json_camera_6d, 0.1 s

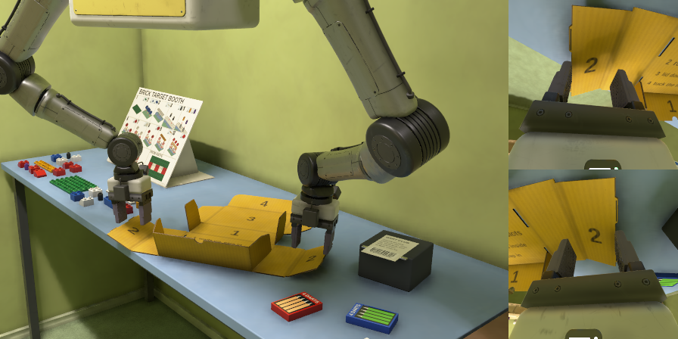R 128 164 1276, -6 96 29, 93 16 -32, 60. L -299 119 1427, 6 97 25, 94 4 -35, 59. Base. Camera 556, 1 -96 -27
{"right": {"position": [0.128, 0.164, 1.276], "rotation": [0.350, -0.251, 0.902, 0.935, 0.156, -0.319], "gripper": 0.060}, "left": {"position": [-0.299, 0.119, 1.427], "rotation": [0.350, -0.251, 0.902, 0.935, 0.036, -0.353], "gripper": 0.059}, "base": [0.000, 0.000, 0.000]}

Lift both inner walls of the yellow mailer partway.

{"right": {"position": [0.138, 0.183, 1.276], "rotation": [0.349, -0.254, 0.902, 0.935, 0.167, -0.314], "gripper": 0.060}, "left": {"position": [-0.310, 0.136, 1.436], "rotation": [0.350, -0.252, 0.903, 0.935, 0.028, -0.354], "gripper": 0.059}, "base": [0.000, 0.000, 0.000]}
